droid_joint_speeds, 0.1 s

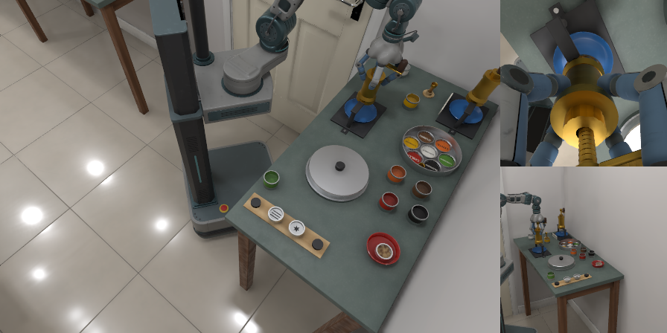R joints -31 76 14 93 1 73 79, 471 -189 180, 0 -1 -100, -58 -82 1, 46, tips 0 -32 157, 32 0 157, 0 33 157, -32 0 157. Torso joints 589. Base. Camera -151 -918 959, 14 52 -84, 97 -24 2

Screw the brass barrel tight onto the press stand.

[-0.01, 0.01, 0.00, -0.01, -0.03, 0.01, 1.11, 0.81, 0.000, 0.000, 0.000, 0.000, 0.000, 0.000, 0.000, 0.000, 0.000, 0.000, 0.000, 0.000, 0.000, 0.000, 0.000, 0.00]
